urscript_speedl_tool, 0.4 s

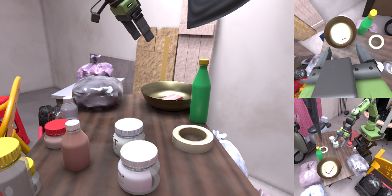R -15 36 696, 53 80 29, 49 0 -87, 80. Camera 1014, 0 34 94, 100 -1 0

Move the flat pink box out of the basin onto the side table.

speedl(in_tool([0.136, -0.028, 0.146, 0.23, 0.46, -0.23]), a=5)
rq_move(38)
